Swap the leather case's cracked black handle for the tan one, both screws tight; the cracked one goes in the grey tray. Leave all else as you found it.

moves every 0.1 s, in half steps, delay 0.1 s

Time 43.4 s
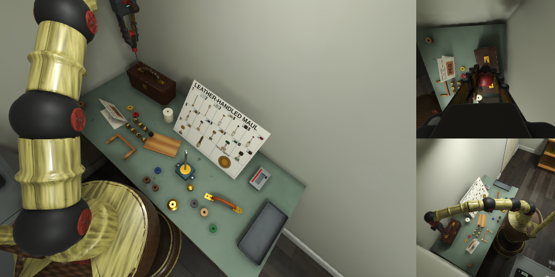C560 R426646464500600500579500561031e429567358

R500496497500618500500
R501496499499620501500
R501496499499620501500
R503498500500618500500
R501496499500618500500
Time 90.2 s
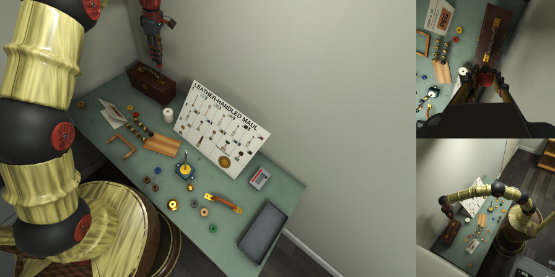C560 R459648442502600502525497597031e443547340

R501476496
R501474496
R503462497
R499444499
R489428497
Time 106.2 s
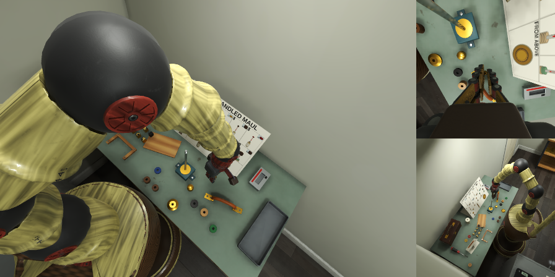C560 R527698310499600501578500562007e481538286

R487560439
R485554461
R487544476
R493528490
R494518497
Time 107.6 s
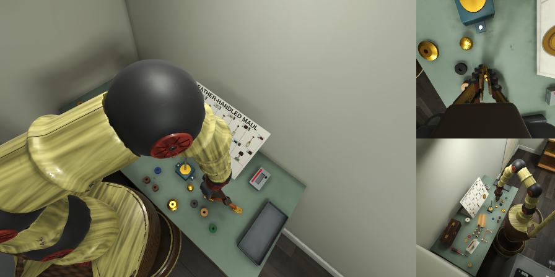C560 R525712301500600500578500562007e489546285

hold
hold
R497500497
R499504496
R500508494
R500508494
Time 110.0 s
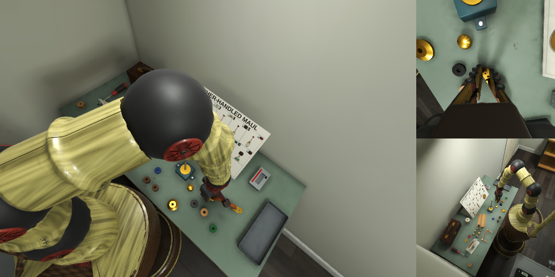C560 R525716300500600500578500562018e491549286

R500456500
R506442508
R510430521
R512424539
R506424559
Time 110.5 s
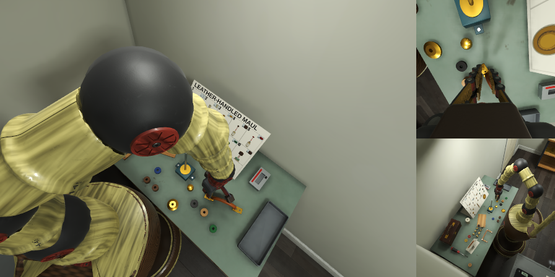C560 R527702304500600500578500562018e483539284

R492430576
R475436588
R457446595
R447454597501502501500
R439460597501508501500
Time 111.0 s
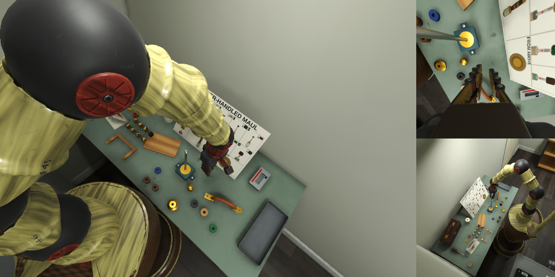C560 R520687326500600499579500562018e471532290

R437464598503516500500
R434468598503530500500
R436470600503546503500
R437474598503562503500
R437476598501576501500
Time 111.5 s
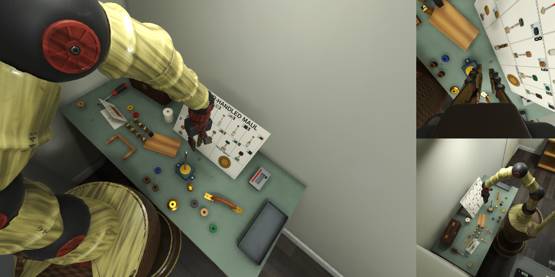C560 R505680351501600499594499535018e461530298

R439478594501586501500
R443480592501590501500
R447482588503592503500
R450486585503592503500
R453486582501592501500
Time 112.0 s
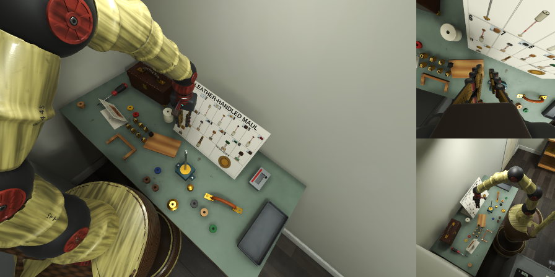C560 R492676372501600499594499467018e456531306

R454486581501592501500
R456486582501592501500
R457488581501592501500
R458490580501592501500
R460490581501592501500
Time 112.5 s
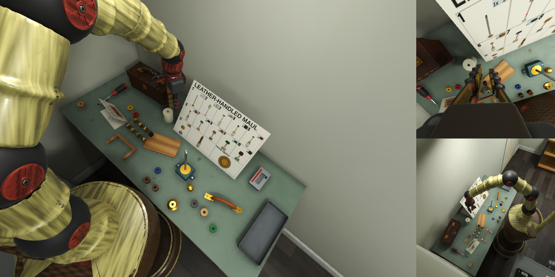C560 R479673395500600499534499406018e452536319

R460488584503592500500
R460490587503592500500
R460490589501592501500
R461494594501592501500
R461498599501588501500
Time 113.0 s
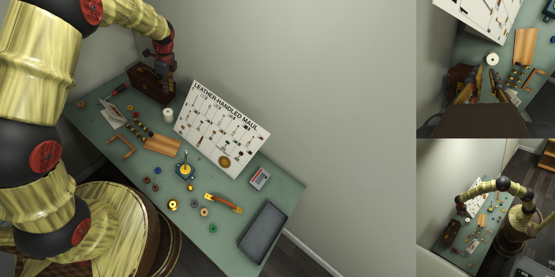C560 R469671418500600499456500410018e448544332

R461502602500584500500
R464510597500574500500
R468522584503560500500
R479530561503542500500
R488532535503526500500
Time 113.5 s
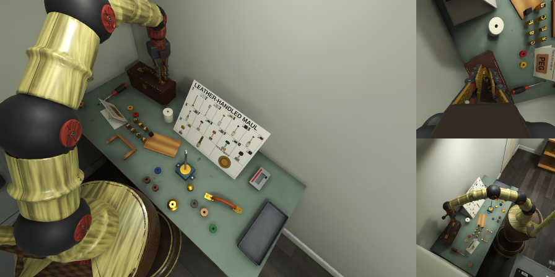C560 R460676441500600499414499450018e445558348

R497526517503514500500
R501518504
R501508499
hold
hold
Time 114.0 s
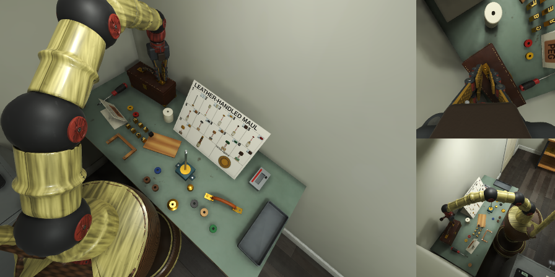C560 R460681443500600500411500455018e445562350

R501496499
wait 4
R504496496
Re503518503
R504496496
hold
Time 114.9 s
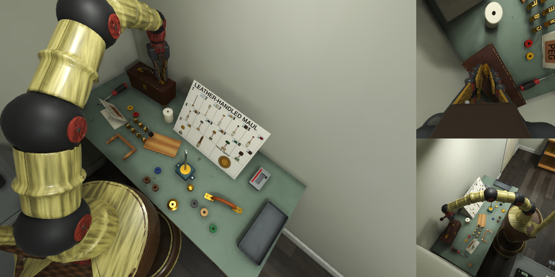C560 R460681443500600500411500455018e445562350

R501498496
hold
hold
R501500496
R501502496
R501506496
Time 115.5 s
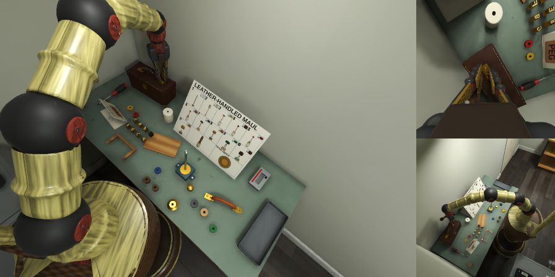C560 R460681443500600500411500455018e445562350

R501510496
R501512496
R501514496
R501512496
R501510496
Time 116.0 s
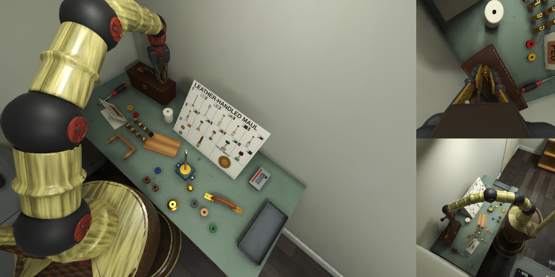C560 R460685443500600500411500455018e445564351

R501506499
R501506499
hold
R501500496
hold
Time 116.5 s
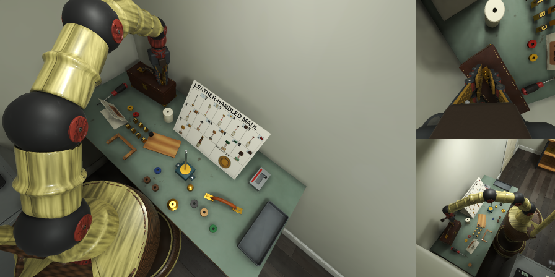C560 R460687443500600500411500455018e445565351

hold
hold
R501498499500500500482
hold
hold
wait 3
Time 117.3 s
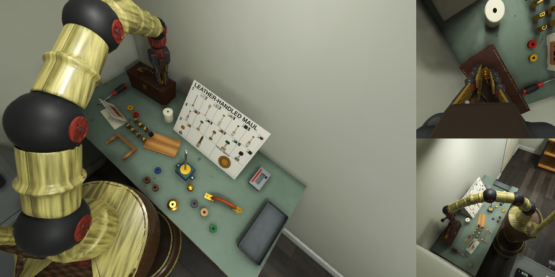C560 R460687443500600500411500455017e445565352

hold
hold
hold
hold
R501494496
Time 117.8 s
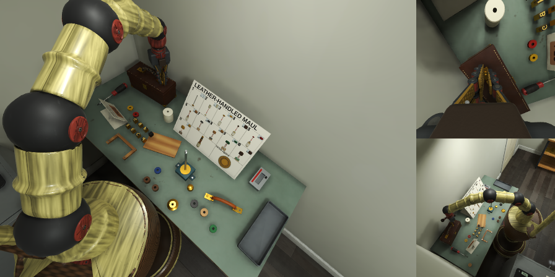C560 R460687443500600500411500455008e445565352

R501490496
R501488496
R501486496
R503486497
hold
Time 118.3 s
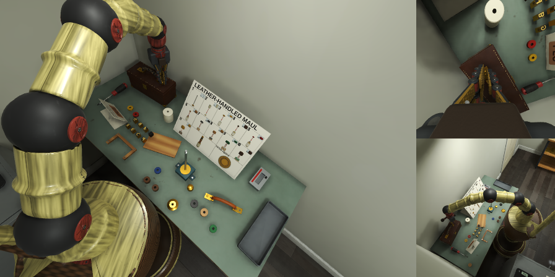C560 R460686443500600500411500455007e445564351

hold
hold
R500490497
R500480497
R501466493
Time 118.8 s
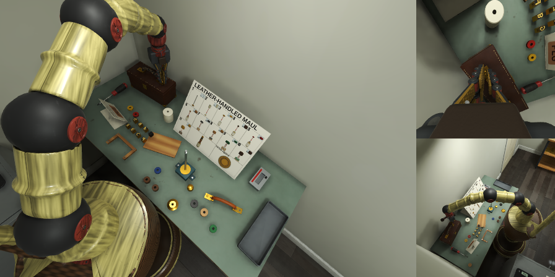C560 R460685443500600500411500455007e445564351

R506454483
R512444467
R519440449501498501500
R528446423500496500500
R534458402
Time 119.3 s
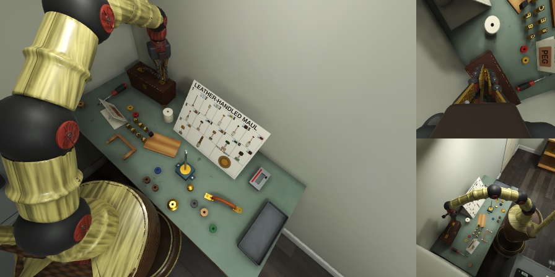C560 R463672433500600501411501454007e446551341

R541472392497496500500
R546486388499496501500
R548494388497494500500
R550498386497494500500
R551500388497494500500
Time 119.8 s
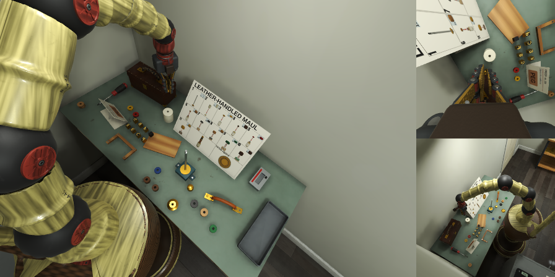C560 R475668406500600501413500450007e449538323

R554502388499496499500
R556506389499494499500
R557508391499494499500
R557510391497494500500
R558510392499494499500
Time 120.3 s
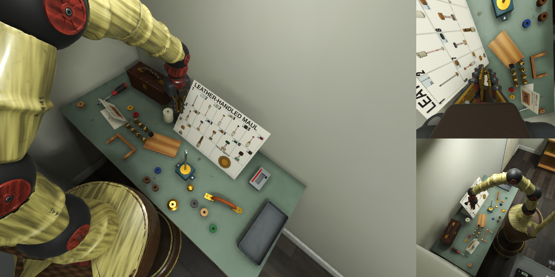C560 R489670378500600501416500446007e454531307

R560510393499494499500
R560512396499494499500
R563514396
R564516398499496499500
R566516399499494499500
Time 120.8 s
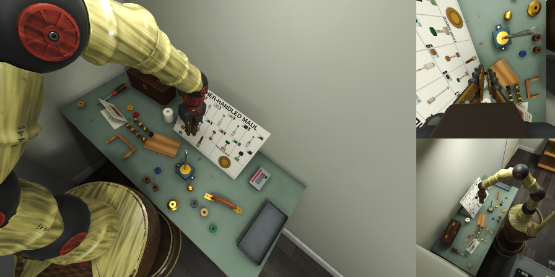C560 R504674352499600501418500442007e459528295

R567518400499494499500
R568518402497496497500
R570518403497496497500
R570520403
R571524405499498499500
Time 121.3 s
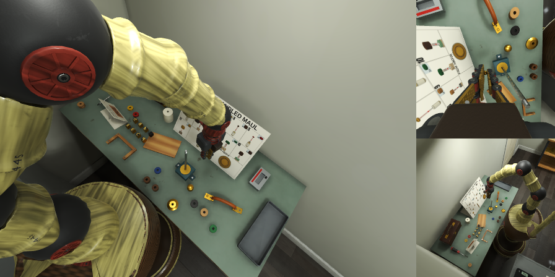C560 R522679328499600501421500439007e468530287

R573526406
R576526409
R577528410
R577530413
R580534416
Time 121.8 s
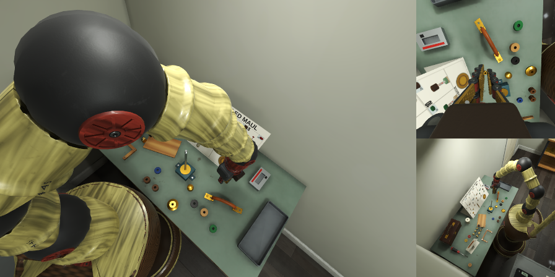C560 R541687305499600501421500439007e481535280

R578538420
R577548424
R573556431
R560564444
R548564457
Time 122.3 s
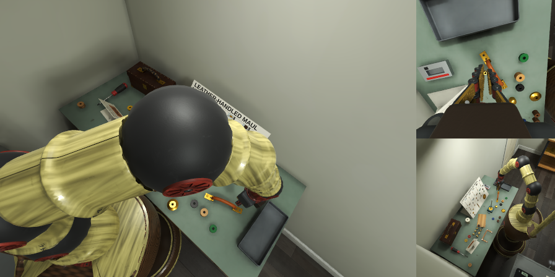C560 R559700287498600501421499439007e498547274

R531560474
R517548486
R504532496
R501518499
hold
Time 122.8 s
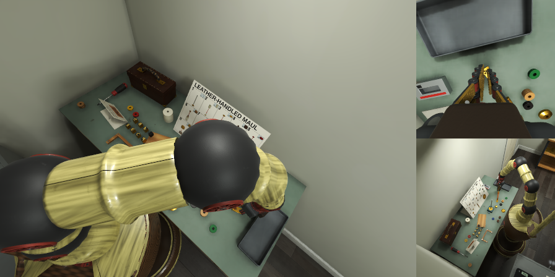C560 R564712283500600500421500439007e506555273

hold
hold
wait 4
R496498501
hold
hold
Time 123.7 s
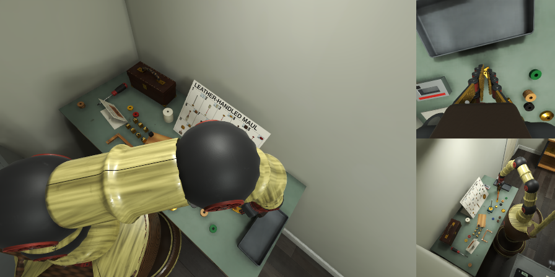C560 R563713283500600500421500439007e506555273

hold
R496498499
R494500500
R490502502
R489504503
R489506503
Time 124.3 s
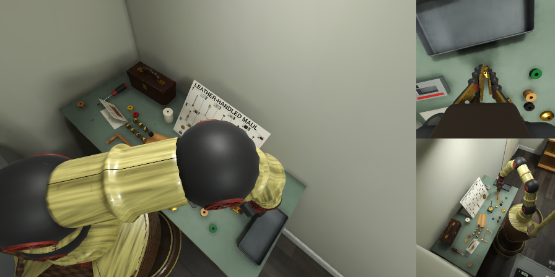C560 R562714284500600500421500439007e506556273

R490508502
R493508499
R496506499
R499504499
R499504499
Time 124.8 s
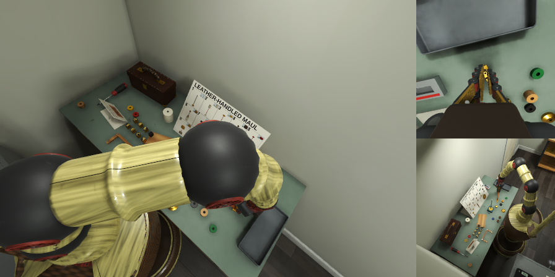C560 R561716284500600500421500439007e507557274

R499506499
hold
hold
R499506499501498499511
hold
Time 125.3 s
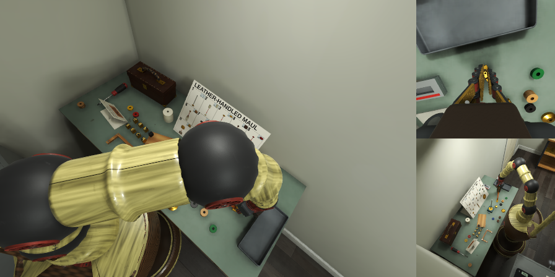C560 R561716284500600500421500438007e507557274

hold
hold
hold
hold
hold
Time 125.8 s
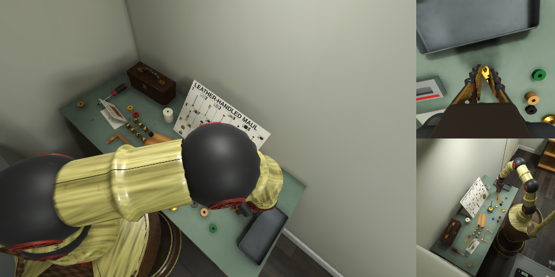C560 R561717284500600501422500438018e507558274

hold
R497492500
R499486499
R497472500
R496458499
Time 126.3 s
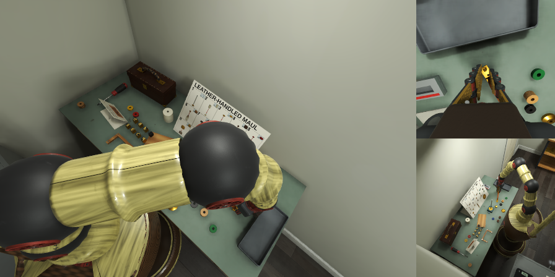C560 R561715284500600501422500438018e506556274

R492438503
R483424506
R472414517501498499500
R458412529
R445416544503496497500
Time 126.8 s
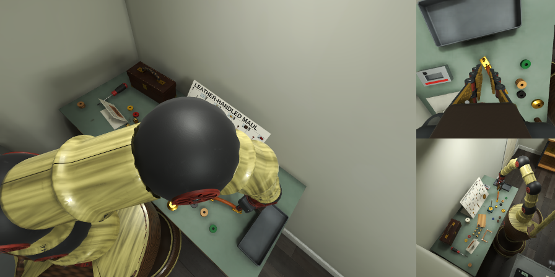C560 R556697288501600501422502437018e493543273

R437424559504496499500
R431434570504496499500
R430444577504494499500
R430452583507494499500
R429458587507494499500
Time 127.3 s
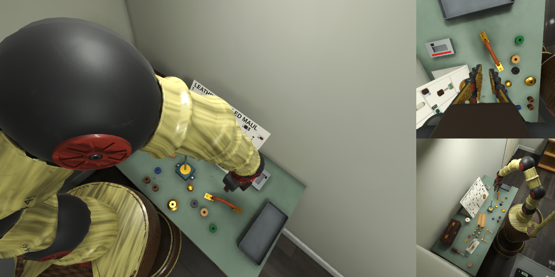C560 R541682303504600504425506434018e478532277

R429462590507494499500
R427466591508494500500
R429470593508494500500
R430472594510492501500
R429476595510492501500
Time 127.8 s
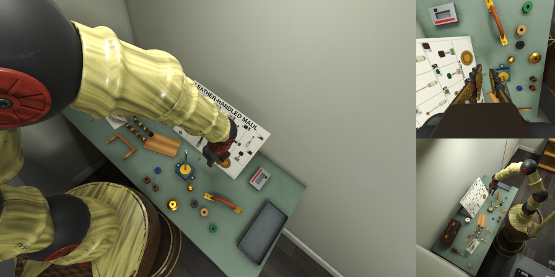C560 R522673329506599510429512431018e461526282

R429476595511492500500
R427478597511492500500
R429480598511492503500
R430482600511492503500
R433482600511492503500
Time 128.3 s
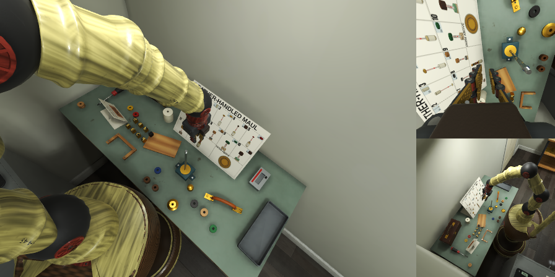C560 R504669353505598518434517427018e453524286

R432484598511492503500
R432486598511492506500
R430486600511492506500
R432486601511492506500
R432488601510492507500
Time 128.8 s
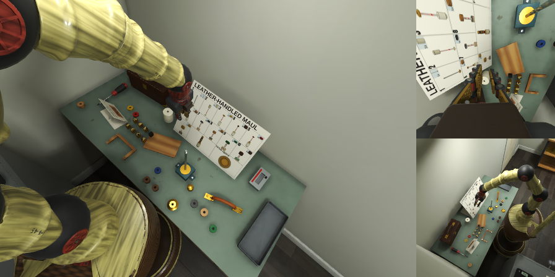C560 R489666375502597525438521425018e450525292

R433490600510492507500
R434490601510492507500
R434492601510494507500
R434492601509494508500
R434494601509492508500
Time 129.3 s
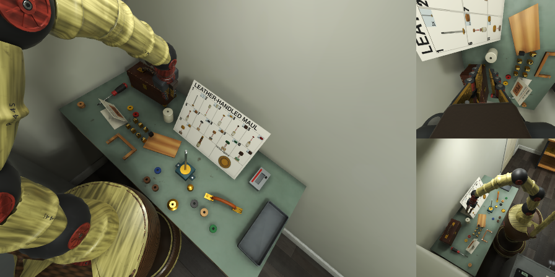C560 R471664403495595531441523422018e447529306

R436494602509492508500
R436498602507494507500
R437500604507494507500
R440504604507494507500
R446510601507494507500
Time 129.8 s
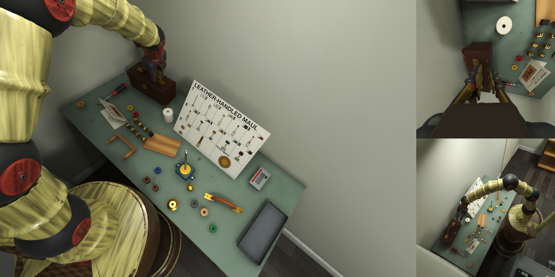C560 R455664429488593535445523420018e444537322

R453518597506496506500
R461522585506496506500
R472526565
R482524541
R492516523
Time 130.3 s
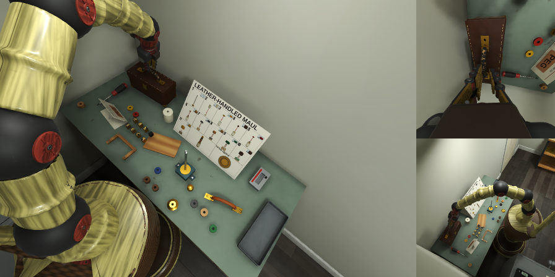C560 R446670448484592536446523419018e443546334

R497508509
R501502501
hold
hold
hold
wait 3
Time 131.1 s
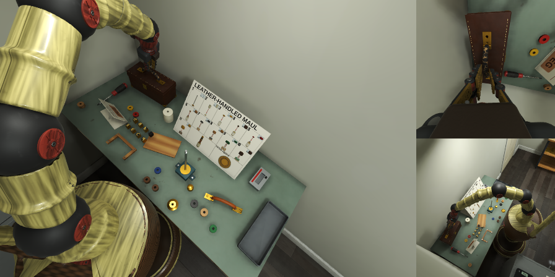C560 R445672450484591537446524419018e442549337

R504496496
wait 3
R501496499500500500518
R501498499
R501502499500498500500
R500508500
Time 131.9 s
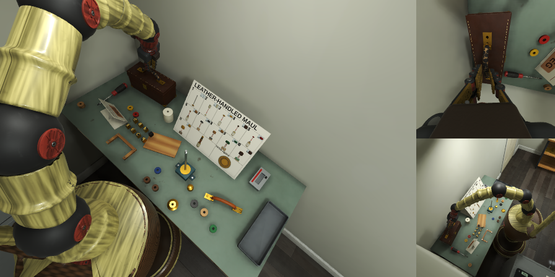C560 R445672450484592537447523419018e443549337

R500512503
R500518506
R499520507501498501500
R497522509
R497520509
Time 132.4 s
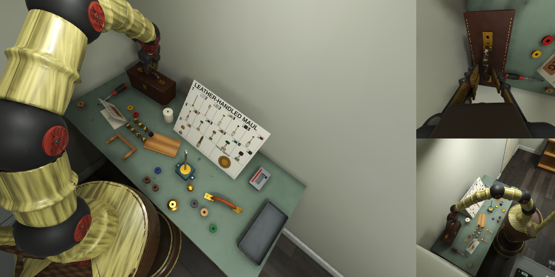C560 R445678452483591537447523418036e443553340

R497520506
R497512503
R499506501
hold
hold
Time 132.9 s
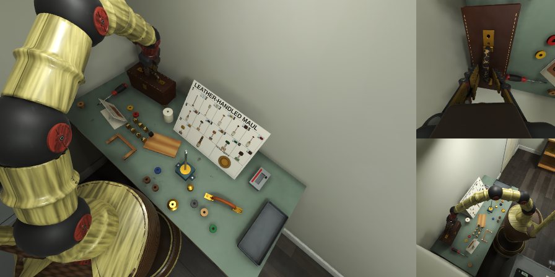C560 R444681453483591537447523418036e443556343

hold
R501496499500500500464
hold
hold
R501496496
R501496496
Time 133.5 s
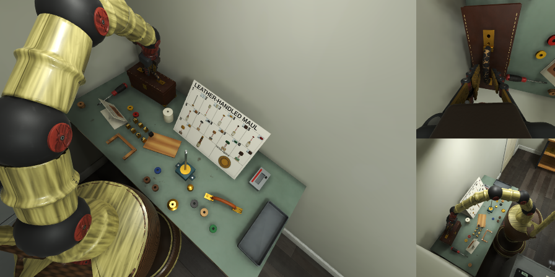C560 R444681454483591537448523418022e443556343

hold
hold
hold
hold
hold
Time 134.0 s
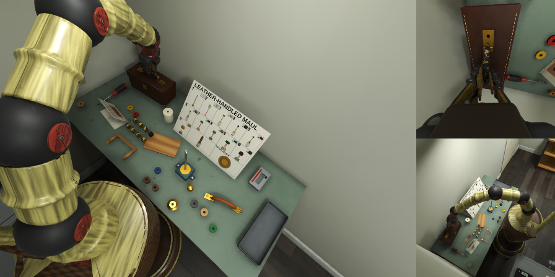C560 R444681454483591537447523418013e443556343

hold
hold
R501494499
R501490496
R503478494
R504466487499502501500
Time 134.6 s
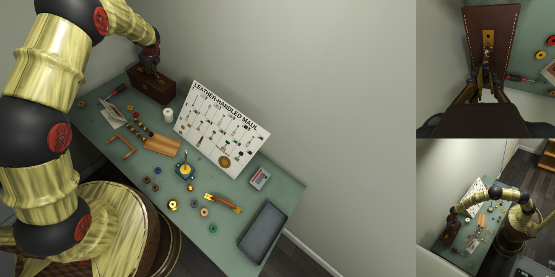C560 R444680453483591537447524418013e443555342

R510450476497504503500
R517438460494506506500
R529430442492508506500
R539430423487512507500
R549438410486514509500
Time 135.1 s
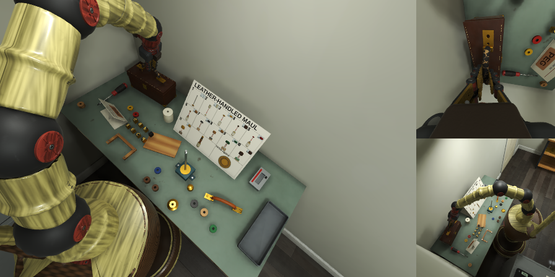C560 R448668445482592534443519420013e444546335

R556448403485516510500
R561462400482516510500
R564470400480516509500
R566476399480518509500
R568480396480520509500
